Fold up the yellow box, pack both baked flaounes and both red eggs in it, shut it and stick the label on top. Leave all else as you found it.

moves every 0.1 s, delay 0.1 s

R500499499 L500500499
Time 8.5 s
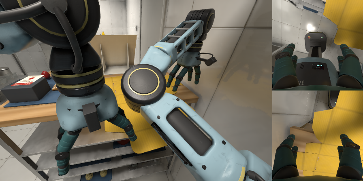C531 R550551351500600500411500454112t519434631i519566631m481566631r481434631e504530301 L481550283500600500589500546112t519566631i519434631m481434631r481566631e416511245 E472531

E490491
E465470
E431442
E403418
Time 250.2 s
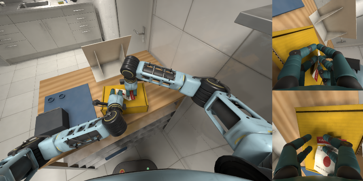C552 R492620346497597524510525404028t519477631i519521630m481521630r481477631e565575306 L472611332482545587531418549000t519504631i519491631m481494631r481507631e411604262 E494552

Ri500503501
hold
Ri500504501m500504501 L500499499t500500499i500501499m500501499r500497499
L500498499t500506500i500497500m500496500r500503499
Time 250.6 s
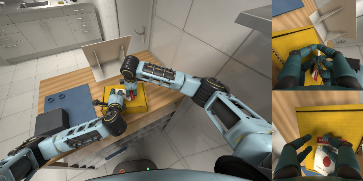C552 R492620346497597524510524404028t519477631i519521631m481521630r481477631e565575305 L472611332482545587531418549000t519504630i519491631m481494631r481507631e411604262 E494552

Lt500512500i500493500m500491500r500508500
Ri500504501m500505502 L500497499t500511501i500493501m500491501r500509500
Ri500505502 L498497499m500492501
L496497498500500499500m500495500r500503500
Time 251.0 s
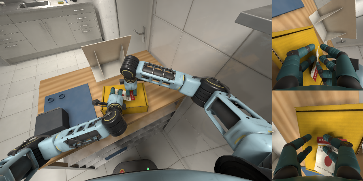C552 R492620346497597524510525404029t519477631i519522631m481522631r481477631e565575305 L472610331482545587531418549015t519516631i519485631m481485631r481515631e411604262 E494552

L491498497500499498500t500501500i500499500m500497500
Ri500505501m500505501 L486498495500499497500t500499500
Rm500504501 L479498492501499497500t500499500m500502499
L474498490501499497500i500501500m500503499
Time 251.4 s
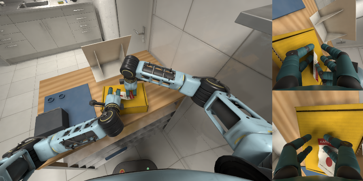C552 R492620345496597524510524404030t519477631i519523631m481524631r481477631e565575305 L469610330483546587529418549016t519516631i519484631m481481632r481516631e408603260 E494552

L471499490t500499500m500504499
Rm500503501 L470499490500499498500m500504499
L478500492
L488500495500499499500m500501500
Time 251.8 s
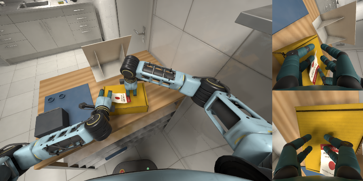C552 R492620346497597524510524404030t519477631i519524631m481524631r481477631e565575306 L458610327484546587526417549014t519515631i519485631m481484631r481515631e397599253 E494552

hold
Rm500503501
Ri500502500 L501500500500500500500
Rm500502501
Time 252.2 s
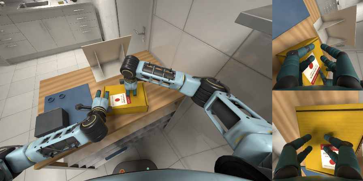C552 R492620346497597524511524404031t519477631i519524631m481524631r481477631e565575306 L457610327484546587525416549014t519515631i519485631m481485631r481515631e396598253 E494552

hold
R502501500 L497499500
R502494500 L487497502
R498489497499500499500 L475496504
R486487486495500499500i500499500m500501500 L463495505
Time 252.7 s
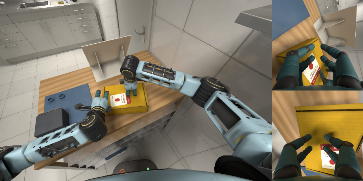C552 R492619346497597524510524404032t519477631i519525631m481525632r481477631e565575305 L455610327484546587525416549014t519515631i519485631m481485631r481515631e393596251 E494552

R473489473490500499500m500499499 L454494505
R463493464487500498500i500498500m500498499 L448493504
R460497463486500498500 L447493504
R466503472487500498500 L450493503
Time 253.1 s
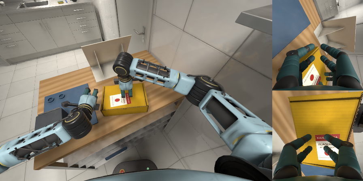C552 R483616337498599513511513401031t519477631i519524631m481524631r481477631e554574306 L439608329484546587525416549014t519515631i519485631m481485631r481516631e380582242 E494552

R475509483489500499500 L456494502
R486512493493500500500 L466494501
R494512497 L474495499
R499511499499500501500 L481495498
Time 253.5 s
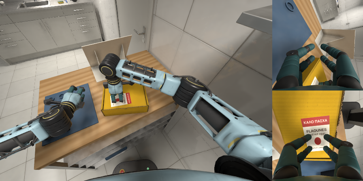C552 R475619331500600501511501401030t519477631i519523631m481524631r481477631e547574305 L426606331484546587525416549014t519515631i519485631m481485631r481515631e375570236 E494552

R501509499 L485496497
R501506499 L491497498
hold
hold
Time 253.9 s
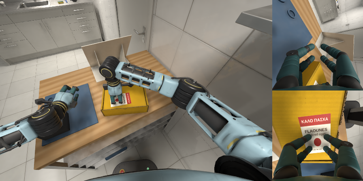C552 R474621331499600501511501401030t519477631i519523631m481523631r481477631e546575305 L419605330484546587525416549014t519515631i519485631m481485631r481516631e373562233 E494552

Rt499500500
hold
hold
R502481499t500490501i500509500m500508500r500490500 L500499504t500509500i500492500m500492500r500508500
R506461500t500481500i500515500m500515500r500481500 L500499508t500521500i500480500m500480500r500520500
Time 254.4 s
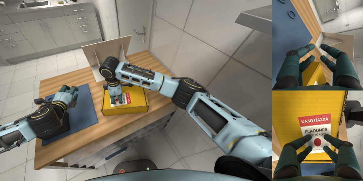C552 R474622332499600501511501401030t518477631i519523631m481523631r481477631e546575305 L419605330484546587525416549014t519515631i519485631m481485631r481516631e373562233 E494552

R517447503t500484500r500484500e512473511 L500499508t500521500i500478500m500478500r500521500
R530449506t500493500m500509500r500491500e526463514 Lm500484500
R545460509r500498500e541465512 Lr500508500
R555471512e549467508 Lt500502500
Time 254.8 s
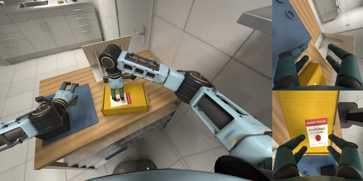C552 R481606333499600501511501401060t518461631i519537631m481537631r481461631e555565309 L419605333484546587525416549057t519537631i519464631m481464631r481536631e374564234 E494552

R561479513e552478502
R563482514e552484497
R564484514
R560484513e544490491
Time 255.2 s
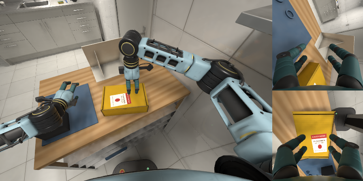C552 R500598337499600501511501401060t518462631i519538631m481538631r481461631e573559308 L419605333484546587525416549059t519538631i519462631m481462631r481538631e373563234 E494552

R543489509e530490493
R523494504
hold
hold
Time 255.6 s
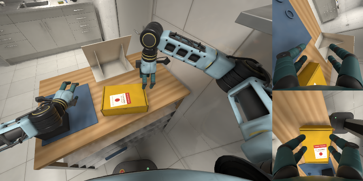C552 R513595340499600501511501401060t518462631i519538631m481538631r481461631e580556306 L419605333484546587525416549060t519538631i519462631m481462631r481538631e373563234 E494552

hold
hold
hold
R502499499
R502500499 L502499498
